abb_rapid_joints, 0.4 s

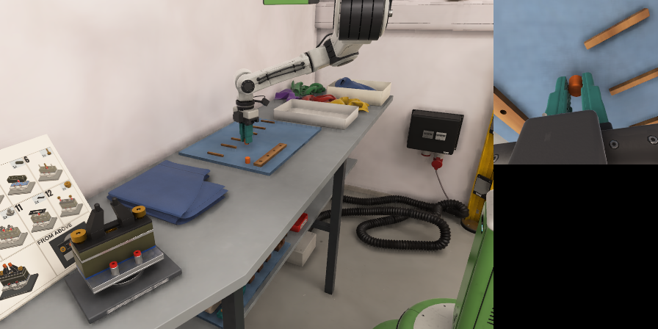R joints 73 73 -112 104 67 -74 -34, 773 -213 897, 0 0 -100, 95 -32 0, 17. Torso joints 550. Base. Camera 99 901 1397, 47 -77 -42, -86 -51 -3
MoveAbsJ [73.0,72.6,-112.1,103.8,67.1,-73.9,-33.7], vmax, fine, tool0;
g_MoveTo 17.1;
Set_torso [550.3];
Set_base [0.0,0.0,0.0];

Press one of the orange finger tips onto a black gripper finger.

MoveAbsJ [74.2,77.6,-107.9,109.4,72.1,-77.8,-32.1], vmax, fine, tool0;
g_MoveTo 0.4;
Set_base [0.1,0.0,0.0];
